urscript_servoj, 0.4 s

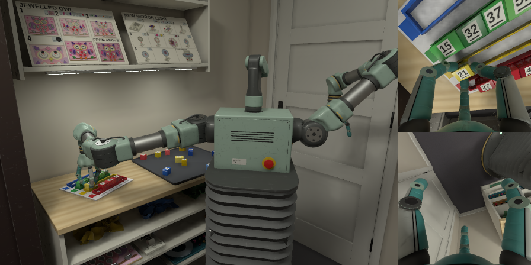R joints -8 133 10 121 -75 81 98, 347 -362 238, 0 0 -100, 0 100 0, 142, tips 0 -82 147, 71 41 147, -71 41 147. L joints 104 130 -96 89 -139 117 -98, 26 721 39, -1 0 -100, 95 -31 -1, 29, tips 0 22 146, 19 -12 146, -20 -12 146. Torso joints 288. Base. Camera -1050 -6 584, 95 19 -25, 20 -98 -1
servoj([-0.1462, 2.3269, 0.1712, 2.1140, -1.3111, 1.4121, 1.7041]) # right
rq_move(0) # right
set_thumb([0.000, -0.082, 0.147]) # right
set_index([0.071, 0.041, 0.147]) # right
set_middle([-0.071, 0.041, 0.147]) # right
servoj([1.8173, 2.2668, -1.6763, 1.5540, -2.4183, 2.0349, -1.7023]) # left
rq_move(203) # left
set_thumb([0.000, 0.022, 0.146]) # left
set_index([0.019, -0.012, 0.146]) # left
set_middle([-0.020, -0.012, 0.146]) # left
set_torso([0.288])
set_base([0.000, 0.000, 0.0000])

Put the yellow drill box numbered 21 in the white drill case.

servoj([1.7736, 2.2610, -1.6276, 1.5638, -2.4041, 2.0606, -1.7143]) # left
rq_move(191) # left
set_thumb([0.000, 0.024, 0.146]) # left
set_index([0.023, -0.013, 0.147]) # left
set_middle([-0.023, -0.013, 0.147]) # left
